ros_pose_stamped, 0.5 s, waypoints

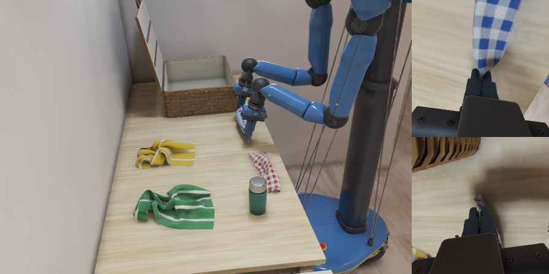R 416 -252 64, 22 0 -97, -97 -1 -22, 7. L 414 -13 63, 23 0 -97, -97 0 -23, 6. Base. Camera 675 1417 926, -4 -86 -52, -99 9 -6
right_pose: {position: {x: 0.4158, y: -0.2516, z: 0.0642}, orientation: {x: -0.705, y: 0.700, z: -0.080, w: 0.080}}
right_gripper: {position: 0.0069}
left_pose: {position: {x: 0.4144, y: -0.0134, z: 0.0632}, orientation: {x: -0.703, y: 0.702, z: -0.081, w: 0.080}}
left_gripper: {position: 0.0059}
base: {forward: 0.0000, left: 0.0000, turn_left: 0.000}

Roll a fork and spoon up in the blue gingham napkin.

right_pose: {position: {x: 0.3883, y: -0.2518, z: 0.0362}, orientation: {x: -0.708, y: 0.703, z: -0.045, w: 0.044}}
right_gripper: {position: 0.0044}
left_pose: {position: {x: 0.3876, y: -0.0133, z: 0.0361}, orientation: {x: -0.705, y: 0.706, z: -0.046, w: 0.045}}
left_gripper: {position: 0.0035}
base: {forward: 0.0001, left: -0.0006, turn_left: 0.000}
